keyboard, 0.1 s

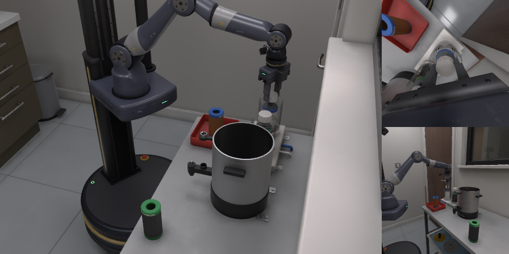R 276 762 1240, -1 100 0, 78 0 63, 43. Base. Camera 957, -1 59 81, 100 1 0

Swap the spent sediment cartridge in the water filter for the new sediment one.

> e11 x10
